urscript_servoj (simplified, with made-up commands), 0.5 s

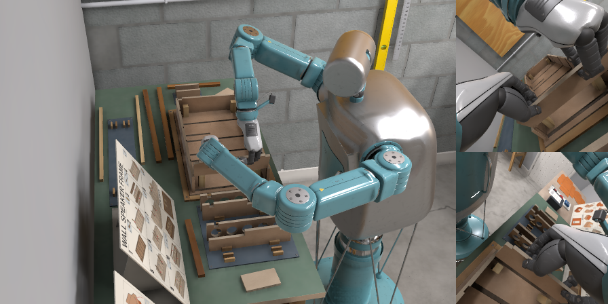R joints 124 31 -98 116 111 -63 -5, 396 -49 133, -2 -25 -97, 5 97 -25, 3, tips 15 34 124, 21 51 125, 4 52 125. L joints 103 23 -87 84 126 -49 -43, 521 -55 133, -3 -31 -95, 2 95 -31, 3, tips 16 -38 124, 21 -55 125, 6 -56 125. Torso joints 219. Base. Camera 742 1268 1197, -16 -78 -61, -98 20 1
right: servoj([2.1714, 0.5473, -1.7111, 2.0299, 1.9368, -1.0994, -0.0847])
right: rq_move(248)
right: set_thumb([0.015, 0.034, 0.124])
right: set_index([0.021, 0.051, 0.125])
right: set_middle([0.004, 0.052, 0.125])
left: servoj([1.7957, 0.4029, -1.5167, 1.4590, 2.1964, -0.8513, -0.7537])
left: rq_move(248)
left: set_thumb([0.016, -0.038, 0.124])
left: set_index([0.021, -0.055, 0.125])
left: set_middle([0.006, -0.056, 0.125])
set_torso([0.219])
set_base([0.000, 0.000, 0.0000])

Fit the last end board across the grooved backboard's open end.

right: servoj([2.0859, 0.7302, -1.6616, 2.1213, 1.9288, -0.9722, -0.1753])
right: rq_move(255)
right: set_thumb([0.019, 0.066, 0.108])
right: set_index([0.019, 0.030, 0.113])
right: set_middle([0.005, 0.039, 0.118])
left: servoj([1.9274, 0.2765, -1.6271, 1.3643, 2.1692, -0.9425, -0.6480])
left: rq_move(255)
left: set_thumb([0.020, -0.068, 0.109])
left: set_index([0.020, -0.032, 0.113])
left: set_middle([0.005, -0.043, 0.118])
set_torso([0.218])
set_base([0.000, 0.000, 0.0001])
